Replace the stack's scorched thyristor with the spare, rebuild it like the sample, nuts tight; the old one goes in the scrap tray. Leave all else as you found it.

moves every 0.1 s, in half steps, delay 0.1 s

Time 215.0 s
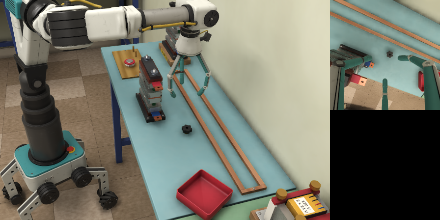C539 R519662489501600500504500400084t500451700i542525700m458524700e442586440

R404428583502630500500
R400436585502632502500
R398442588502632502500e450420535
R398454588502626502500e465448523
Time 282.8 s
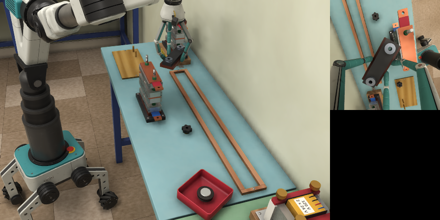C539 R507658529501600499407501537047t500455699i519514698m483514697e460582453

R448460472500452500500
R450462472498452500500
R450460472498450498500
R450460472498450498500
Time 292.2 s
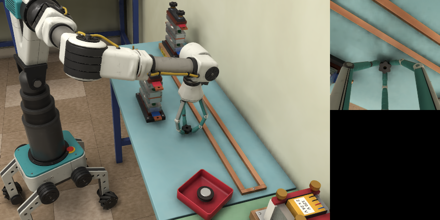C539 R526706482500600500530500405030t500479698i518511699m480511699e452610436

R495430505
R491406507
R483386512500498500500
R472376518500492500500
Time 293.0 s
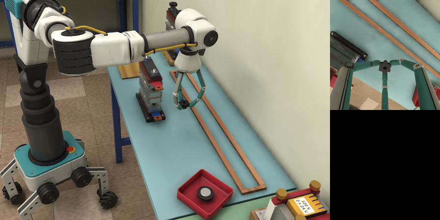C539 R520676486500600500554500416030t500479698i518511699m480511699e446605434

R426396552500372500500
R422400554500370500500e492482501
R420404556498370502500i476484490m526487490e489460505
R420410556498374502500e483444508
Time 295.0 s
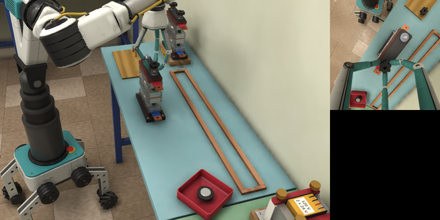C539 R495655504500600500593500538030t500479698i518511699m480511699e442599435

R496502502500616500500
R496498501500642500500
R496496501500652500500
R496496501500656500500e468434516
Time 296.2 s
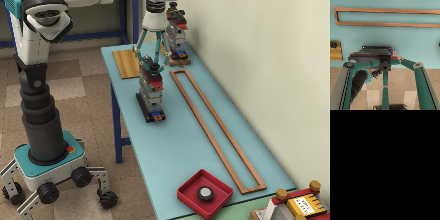C539 R495656504500600500459500409030t500479698i520510699m482512699e429570445

R494498503500656500500i472488489m523484490e503510494
R494498503500658500500e501506496
R494498503500658500500e502504498
R494498503500658500500e502504498
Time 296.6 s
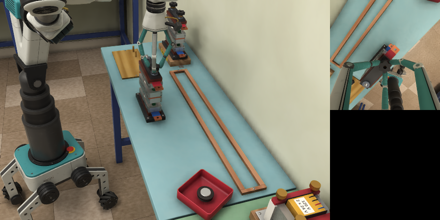C539 R495656504500600500404500473030t500478699i519511699m481511699e429570445

R494498503500658500500e503508496
R494498503500658500500e503508496
R496498502500658500500e503508496
R496498502500656500500e505508495
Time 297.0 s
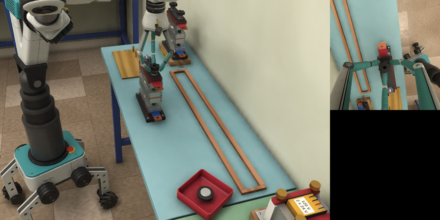C539 R495656504500600500418500557030t500478699i518511699m481510699e429570445

R496496502500656500500m525487490e502502498
R496498502500658500500e504502498
R496498502500658500500e495482511
R496498502500658500500
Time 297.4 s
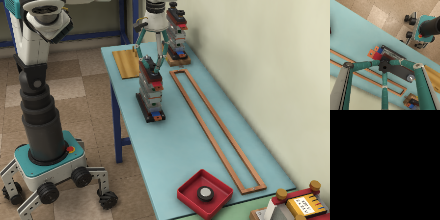C539 R495656504500600500492500600030t500478699i518511699m481510699e428569446

R496498502500632500500t500509498i487493496m513493496
R496496502500586500500t500499500i500499500m501500500
R496498501500516500500i501500500m500501500
R496498501500442500500t500499500i502501500m499501500
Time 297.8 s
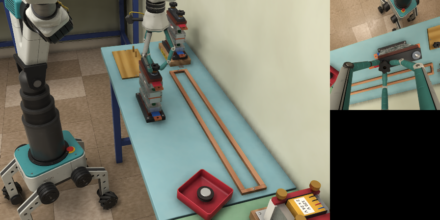C539 R495656505500600500555500583033t500476699i519511699m479511699e426562451

R496498499500386500500t500499500e528574448
R498498500502358500500t500498500i503502500m499501500
R498498500500346500500t500495500i505503500m497502500
R498496500500344500500t500496500m497503500
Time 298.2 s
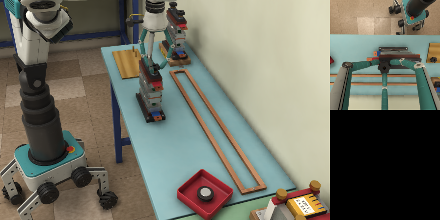C539 R495656505500600500500500600038t500474699i521513699m477513700e430574443

R498496500500344500500m498502500
R498498500500344500500
R498498500500342500500i501500500
R498498502500342498500
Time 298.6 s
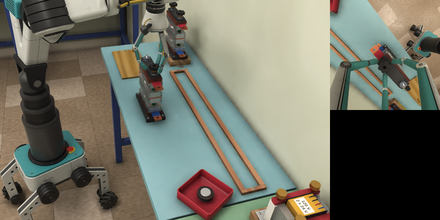C539 R495656504500600501423499564045t500471699i525515699m474515700e435586437

R498498502500342498500e532570482
R498498502500344498500
R496498501498342500500
R496496501498342500500
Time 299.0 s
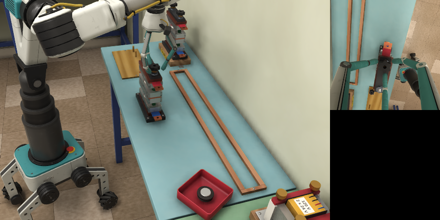C539 R495656504500600501402500481046t500471699i525515699m474515700e440597435

R496496502500342500500
R498496502500344500500
R498498500500344500500e506518497
R498498500500342500500
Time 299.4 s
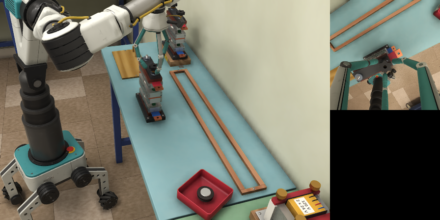C539 R495656504500600500452500412046t500471699i525515699m474515700e444603434

R498496500500342500500e494494499
R496496502500342500500
R496496501500342500500e494496499
R496498502502342500500e496500499
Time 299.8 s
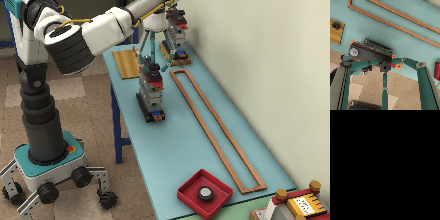C539 R495656504500600500537500407046t500471699i525515699m474515700e444603434

R498498500502342500500e496502499
R498496500500344500500e494494499
R498496500500344500500t500504500i496498500m505497500
R498498502500342500500t500509500
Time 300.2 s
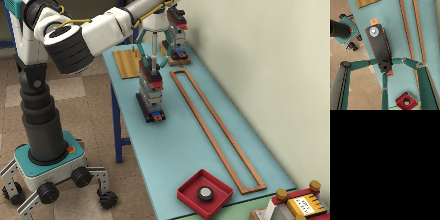C539 R495656504500600500595500470045t500471699i525514699m475515700e444603434

R498498502500368500500t500504500i496498500
R498498500500416500500t500504500i496498500m504497500
R498496500500460500500t500499500i496498500m504498500
Rt500502499i497498499m504498498
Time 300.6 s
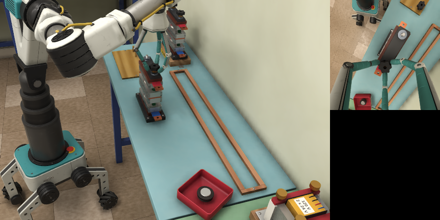C539 R495656504500600500594500535034t500477699i520513699m479511700e445606434

Rt500511497i488491496m514494495
Rt500519494i479486491m523489491
R496496502500508500500t500521493i475484490m526487490
R496496502500550498500
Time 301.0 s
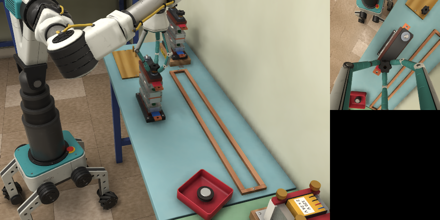C539 R495657504500600500592500538031t500478698i519512699m481510699e445606434

R496496502500598498500t500519494i476483490m525488491
R496496502500636500500
R496496502500652500500i474486490
R497496504500658500500t500516496i477489492m519487493
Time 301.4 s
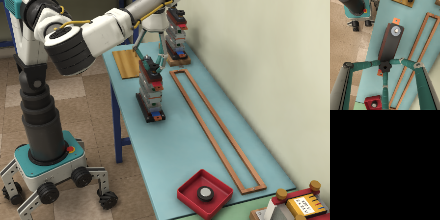C539 R495657504500600500599500487031t500479698i521510699m483512699e443601434

R499496504500660500500t500518494i475487490m521485491
R498496502500660500500t500512497i482491494m515489495
R498496502500660500500t500513496i481490493m517488493
R498496502500660498500t500516495i478488492m520487492
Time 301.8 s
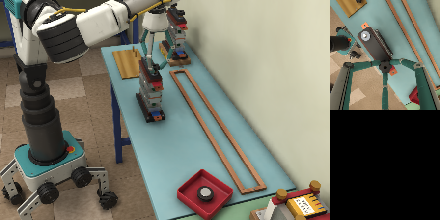C539 R495657504500600500552500415031t500478698i520511699m482511699e439593436

R498496502500660498500t500517495i477487491m521486491
R498496500500660498500t500518495i476486491m523486491
R498496500500660500500t500519494i474486490m524485490
R498496500500660500500
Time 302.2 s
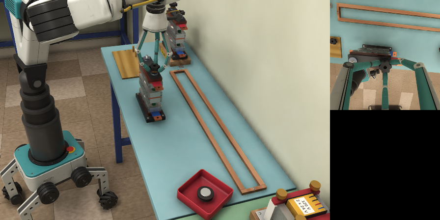C539 R495657504500600500466500406031t500479698i520511699m482511699e434582439

R498496500500660500500m523484490
R496496501500660500500e473432538
R496496501500662500500e481454527
R496496501500662500500e492480513
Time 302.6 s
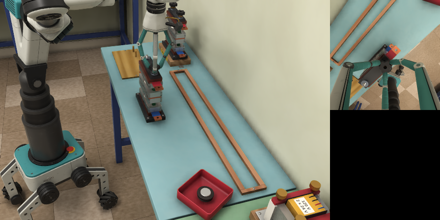C539 R495657505500600500405500468030t500478698i520511699m482511699e429570445

R496496501500660500500e498496502
R496496501500660500500t500517495i476488491m520486492e500500500
R496496501498660500500t500514496i479490492m518487493e502502498
R496496501498660500500t500512497i481491494m515489495e504504498
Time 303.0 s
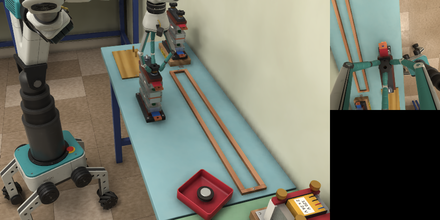C539 R495657504500600500416500554031t500478698i520511699m482511699e428569446

R496496501498652500500t500509498i486493496m512492496e502502500
R496496501500612500500t500503499i495498499m504497499e503504496
R496496501500558500500t500500499i501500500m500501500e508522485
R496498501500480500500t500499500m500501500e522554467
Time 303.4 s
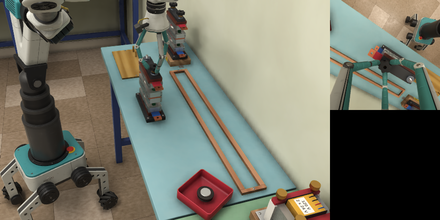C539 R495657504500600500477500597033t500477699i520511699m480511700e428569446

R498498500500418500500t500499500i502501500m499500500
R498498502500376500500t500498500i502501500m499500499
R498498502500360500500t500497500i503502500m498502499
R496498502500356500500
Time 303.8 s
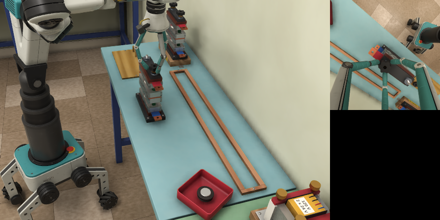C539 R495657504500600500439500579037t500475698i522512699m479512699e433581440

R496498501500354500500t500498500i502502500m497502500e525558477
R496498501500352500500t500498500
R496496501500352500500t500498501i501501500m498501501
R498496502500352498500
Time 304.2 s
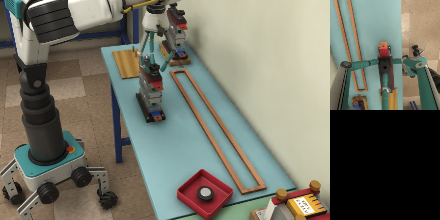C539 R495657504500600500400500510044t500472699i525514699m476514699e437590436

R498496502500354500500
R498498500500354500500
R496498501500352500500
R498498500500352500500
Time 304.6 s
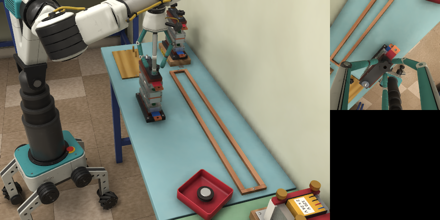C539 R495657504500600500425500434046t500471700i525514699m475515700e441598435

R496496501500352500500e517546494
R496496502500352500500e514534496
R498496502500352500500e505520495
R498498502500354500500e496496499
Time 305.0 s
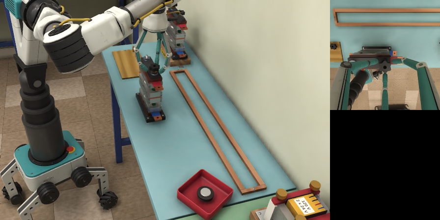C539 R495657504500600500499500400046t500471700i525514699m475515700e444604434

R496498501500354500500
R496498501500354500500e494496499
R496496501500352500500t500503500i498499500m503498500e494496499
R498496500500352500500t500505500i496498500m505497500
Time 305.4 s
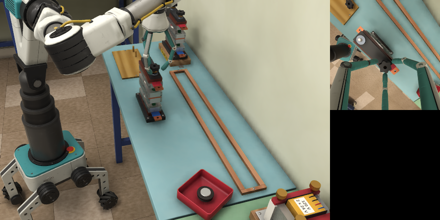C539 R495657504500600500572500431045t500471700i525514699m475515700e444603434

R496496502500360500500t500505500m505497500e494494499
R498498502502398500500t500505500i496498500m505497500
R498498502500442500500t500504500i496498500
Rt500500499m500500499
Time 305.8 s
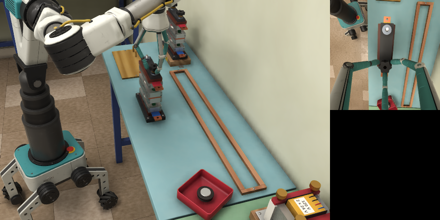C539 R495657504500600500600500494034t500477700i521512699m479512700e443603434

Rt500506498i493495498m510495497
Rt500513496i486491495m518491494
R496496501t500516496i484490494m520489493
R496496501500528500500
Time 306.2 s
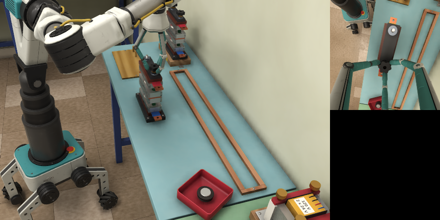C539 R495657504500600500600500500031t500478699i519511699m481511699e444603434

R496496501500574500500t500514496
R496496501500620500500e476458503
R496496502500646500500i483491494
R496496502500656500500
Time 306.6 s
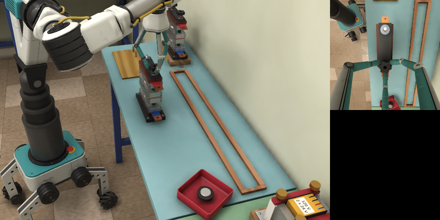C539 R495657504500600500591500459031t500478699i519511699m482512699e441598435

R496496502500658498500m517487494
R498496500500660498500
R496496501500660498500
R496496501500660500500
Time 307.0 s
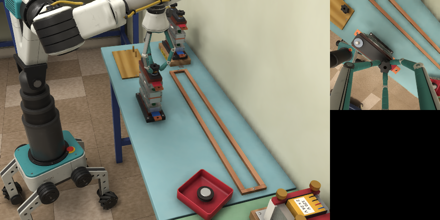C539 R495657504500600500527500404031t500478699i519511699m482511699e436588437

R496496501500660500500
R498496500500660500500e468424534
R496496501500660500500
R496496501500660498500e472434536
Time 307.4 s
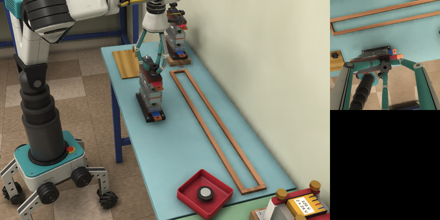C539 R495657504500600500441500419030t500478699i519511699m482511699e431575442

R496496501500660498500t500515496i481490493m518487493e479452529
R496496501500660498500t500514496i482491494m516488494e490476515
R498496500500660500500e499494504
R498496500500660500500e504506498
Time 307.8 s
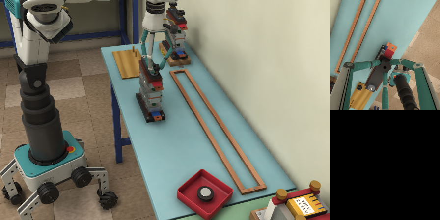C539 R495657504500600500400500495031t500478699i519511699m482511699e428569446

R498496500500660500500e507510493
R496496502500660500500m517487493e505510493
R496496502500660500500e502500500
R496496501500660500500e500498502
